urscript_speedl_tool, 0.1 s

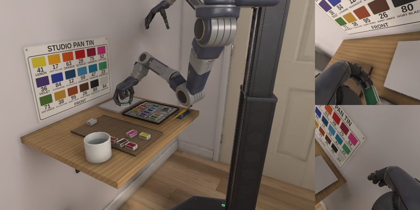R -1 86 1371, 0 100 0, -98 0 18, 96, tips 15 -12 123, 21 106 124, 4 106 125, -13 107 122, -28 104 102. L -165 428 1097, -2 100 -1, 95 2 31, 34, tips 15 -22 124, 24 -71 125, 6 -72 125, -10 -42 56, -22 -42 51. Base. Camera 495, 0 37 93, 100 0 0

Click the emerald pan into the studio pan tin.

speedl(in_tool([0.000, 0.000, 0.000, 0.00, 0.00, 0.00]), a=5) # right
rq_move(0) # right
set_thumb([0.000, 0.000, 0.000]) # right
set_index([0.000, 0.000, 0.000]) # right
set_middle([0.000, 0.000, 0.000]) # right
set_ring([0.000, 0.000, 0.000]) # right
set_little([0.000, 0.000, 0.000]) # right
speedl(in_tool([0.042, 0.156, 0.000, -0.03, 0.03, 0.70]), a=5) # left
rq_move(203) # left
set_thumb([0.000, 0.000, 0.000]) # left
set_index([0.000, 0.000, 0.000]) # left
set_middle([0.000, 0.000, 0.000]) # left
set_ring([0.000, 0.000, 0.000]) # left
set_little([0.000, 0.000, 0.000]) # left
set_base([0.000, 0.000, 0.00])
